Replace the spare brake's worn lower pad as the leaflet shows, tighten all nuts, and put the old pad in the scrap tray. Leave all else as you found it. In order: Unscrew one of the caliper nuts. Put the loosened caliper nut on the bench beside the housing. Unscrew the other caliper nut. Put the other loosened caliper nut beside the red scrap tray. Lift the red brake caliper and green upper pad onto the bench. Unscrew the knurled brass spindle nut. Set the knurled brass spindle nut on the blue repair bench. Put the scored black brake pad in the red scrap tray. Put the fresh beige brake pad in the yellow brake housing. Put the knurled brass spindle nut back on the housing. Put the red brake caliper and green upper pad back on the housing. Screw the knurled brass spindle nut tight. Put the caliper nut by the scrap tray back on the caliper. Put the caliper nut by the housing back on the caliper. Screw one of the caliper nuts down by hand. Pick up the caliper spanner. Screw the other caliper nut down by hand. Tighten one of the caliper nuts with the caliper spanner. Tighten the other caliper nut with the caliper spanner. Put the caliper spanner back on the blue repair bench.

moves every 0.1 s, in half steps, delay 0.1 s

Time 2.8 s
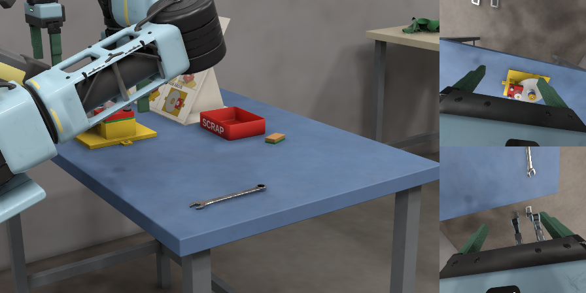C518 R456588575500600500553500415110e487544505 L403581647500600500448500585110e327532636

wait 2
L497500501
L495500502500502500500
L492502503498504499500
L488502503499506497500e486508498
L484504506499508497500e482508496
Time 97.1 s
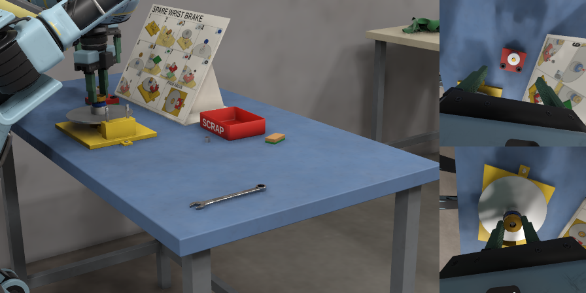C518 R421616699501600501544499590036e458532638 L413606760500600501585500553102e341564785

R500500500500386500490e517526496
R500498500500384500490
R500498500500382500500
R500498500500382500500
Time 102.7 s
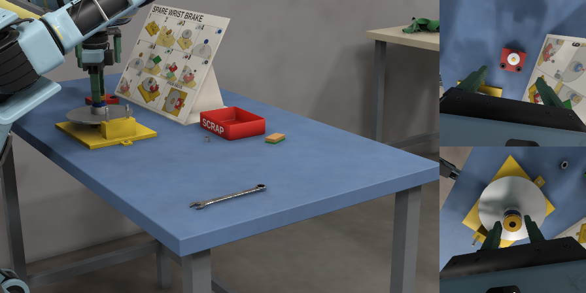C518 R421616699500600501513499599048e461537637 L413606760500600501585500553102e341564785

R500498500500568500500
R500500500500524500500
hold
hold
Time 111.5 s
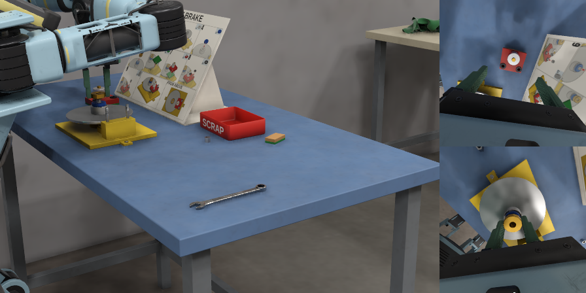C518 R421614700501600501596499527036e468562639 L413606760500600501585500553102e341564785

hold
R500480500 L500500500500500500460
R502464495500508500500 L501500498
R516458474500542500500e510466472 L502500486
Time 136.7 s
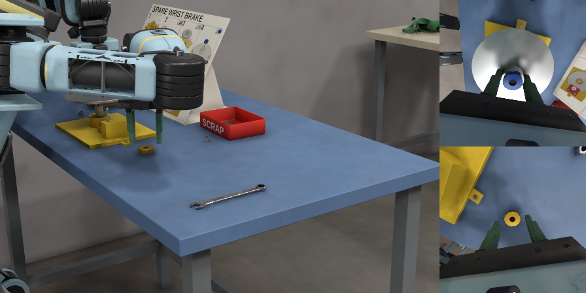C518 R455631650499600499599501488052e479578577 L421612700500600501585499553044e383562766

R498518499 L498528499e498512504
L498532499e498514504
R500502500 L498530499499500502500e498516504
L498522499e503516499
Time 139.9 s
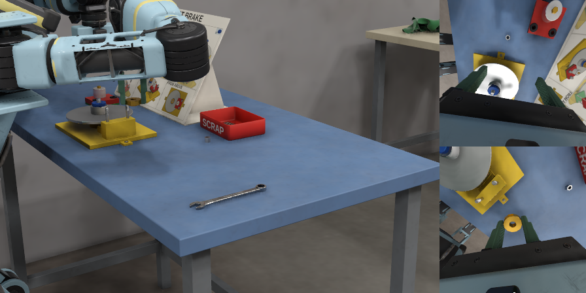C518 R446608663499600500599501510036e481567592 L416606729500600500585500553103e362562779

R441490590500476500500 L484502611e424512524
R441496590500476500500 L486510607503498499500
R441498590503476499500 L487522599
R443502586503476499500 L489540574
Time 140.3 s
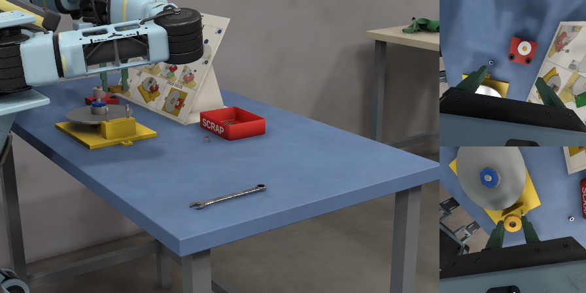C518 R433606682500600499596501529036e478564617 L413607752500600500584500554103e345564784

R448504580502478501500e465496585 L493550545
R459514565502482501500e469502565 L497548523
R472524544502486501500e475506546 L499534508
R486526522502492501500e489510521 L500516500
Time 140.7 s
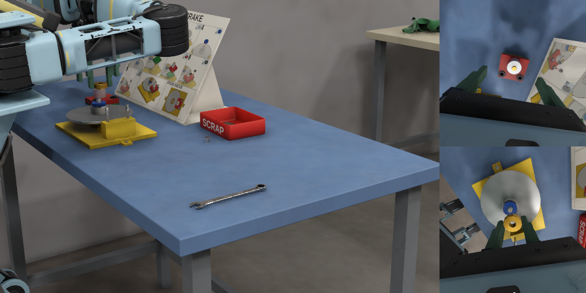C518 R422608697500600500590500543036e470564636 L411617762500600500584500554103e339569785

R495524507 L501506498
R500512500
hold
hold
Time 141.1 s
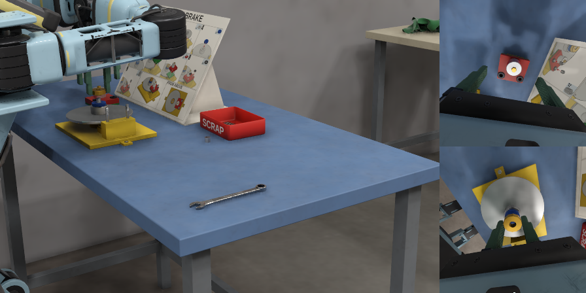C518 R421612699499600500589501545036e469566639 L411618762500600501584500554103e338570785

R500500500
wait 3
R498502499 L500512500500500500496
R497504501499500497500 L500528500
R499510502 L500546500
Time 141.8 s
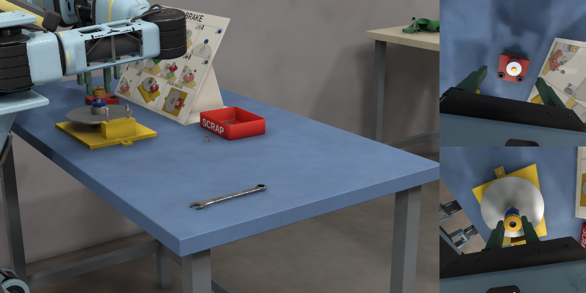C518 R421612699499600500589500545036e469566638 L411619761500600501584500554102e339570785

R500512500 L502554501
R500514500 L500552500500502500500
R500512500 L500544500
L500532500
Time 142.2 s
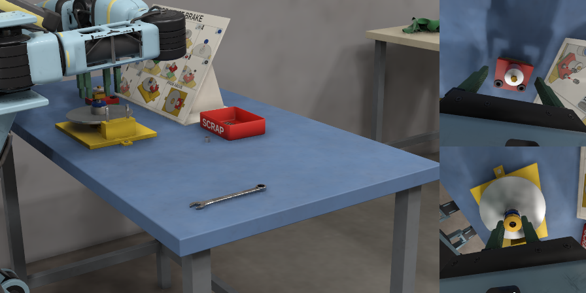C518 R421615699501600500589500545036e468567639 L411630762500600501585500553099e339575785

R500504500 L500522500
L502510501
hold
hold
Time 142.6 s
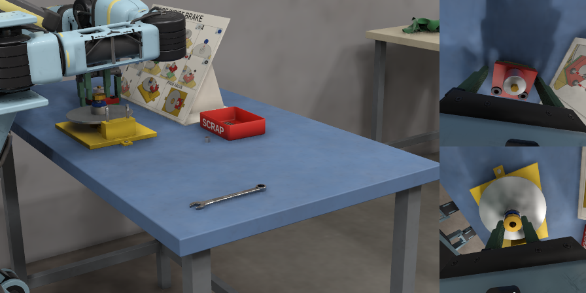C518 R421615699500600500589500545036e468567639 L411635762500600501585500553099e339577785

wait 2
R500504500500548500500 L500500500500500500460
R500504500500598500500 L500500500500500500460
R500504500501616498500 L500500500500500500460
R500504500501618498500 L500500500498500499460
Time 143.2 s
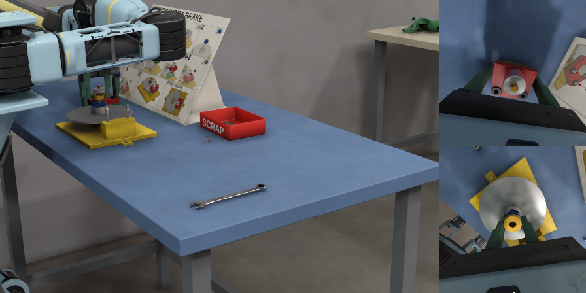C518 R421615699500600500599500511036e468567639 L411635762500600501585500553080e339577785

R500504500503620499500 L500500500498500499490e500492500
R500504500501620498500 L500498500500500500490
R500504500500618500500e502486496 L500482500500500500490
R500504500500618500500 L500460500
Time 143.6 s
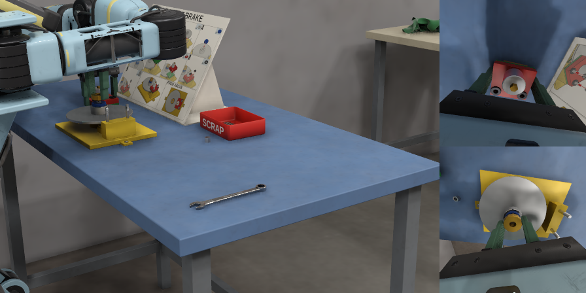C518 R421615699500600500572500431036e468566639 L411635762500600501585500553075e339576785

R501504498500618500500 L502430501
R501504498500620500500 L504406500
R501504498500620500500 L507400499
R501504498501620498500 L510408498e517460496
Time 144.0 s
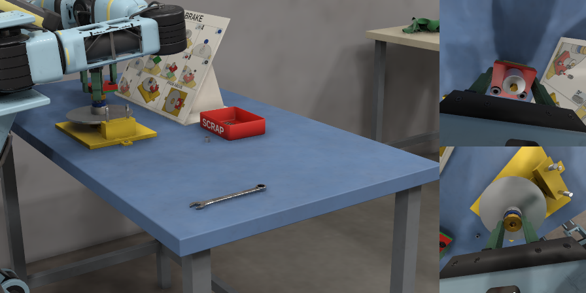C518 R421615699500600500493500400036e468564639 L411622762500600500585500553075e338571785

R501504498501618498500 L517430496
R501504498500618500500 L524450495500498500500
R501504498500620500500e498486499 L526474492
R501504498501620498500 L522490494
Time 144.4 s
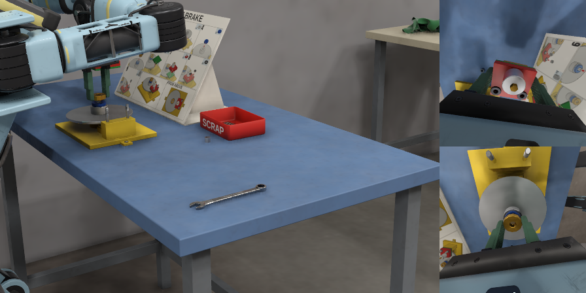C518 R421615699500600500419500441036e468562639 L415607761500600500585500553075e343565784

R501504498501620498500 L512498497
R501504498501618498500
R501504498501618498500
R501504498501618498500e499482497
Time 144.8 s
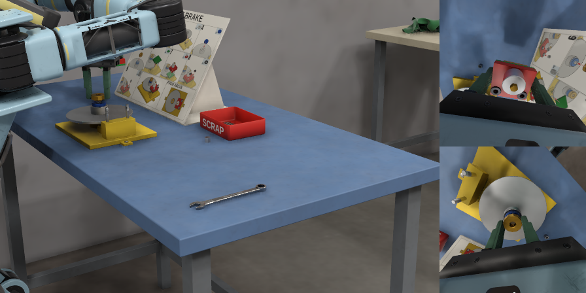C518 R421615699500600500403500526036e468559638 L418606760500600500584500554075e346564784

R501504498501618498500
R501504498500620500500
R501504498500620500500
R501504498500618500500
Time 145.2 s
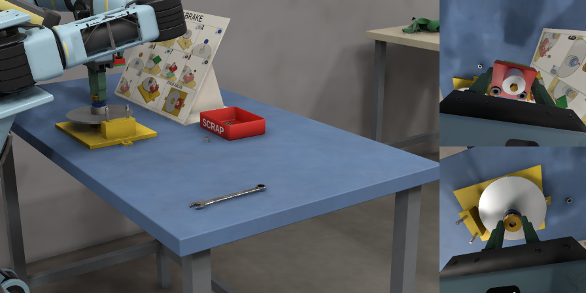C518 R421615699500600500458500591036e468556638 L418606760500600500584500554075e346565784

R501506498500618500500e496480498
R501504498500610500500
R501504498500572500500
hold
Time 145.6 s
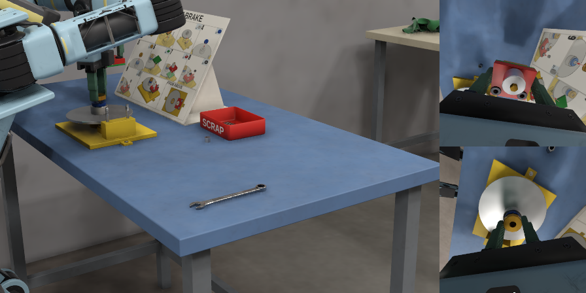C518 R421615699500600500541500591036e467552638 L418606760500600500584500554075e346564784

hold
hold
R501506498500498500514
R501506498500486500512
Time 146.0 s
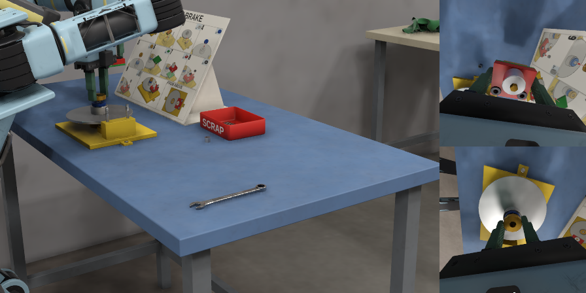C518 R421615699500600500551500586036e467552638 L418606760500600500584500554075e346564784

R500506500500446500500
R500500500500406500500
R500498500500390500500
R500498500500384500500
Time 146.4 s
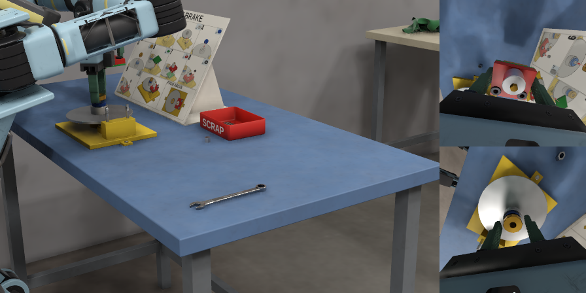C518 R421616699500600500505500600048e467554638 L418606760500600500584500554075e346564784

R500500500500384500500
R498500499500384500500
R500500500500386500500
R500500500500384500500
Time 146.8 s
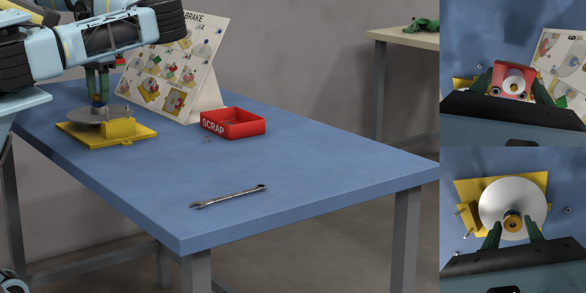C518 R421616699500600500420500561048e468559638 L418606760500600500584500554075e346564784

R500500500500384500500
R498500499500384500500e499504502
R498500499500384500500
R500500500500384500500
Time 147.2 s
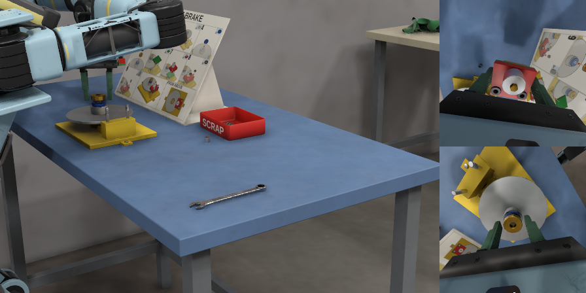C518 R421616699500600500401500489048e468560638 L418606760500600500584500554075e346564784

R500502500500386500500
R500500500500384500500
R501500498500384500500
R500500500500384500500
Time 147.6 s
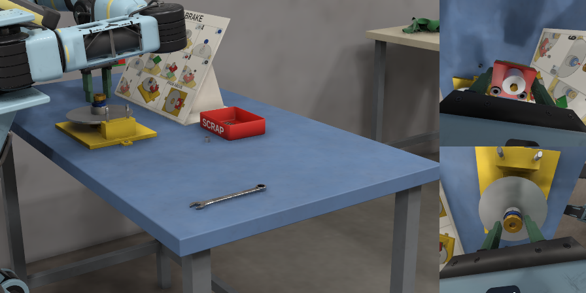C518 R421616699500600500444500417048e468563638 L418606760500600500584500554075e346564784

R500500500500384500500
R500500500498386499500
R500500500498386499500
R498500499500384500500
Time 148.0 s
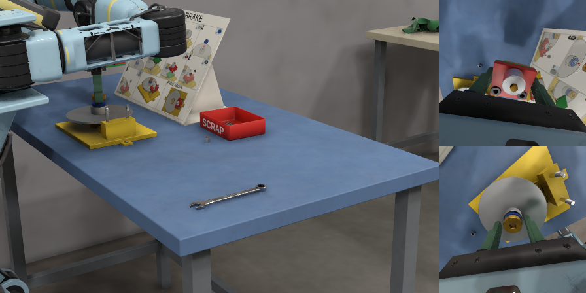C518 R421616699501600500527500404048e468565639 L418606760500600500584500554075e346564784

R498500499500386500500
R501500498500384500500
R500500500500384500500
R500500500498392499500
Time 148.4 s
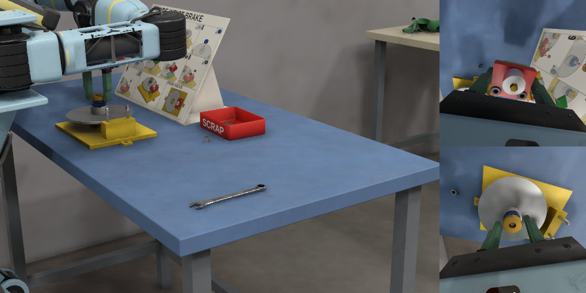C518 R421616699500600500591500458048e469567639 L418606760500600500584500554075e346564784

R500498500498432499500
hold
hold
R500500500500500500500
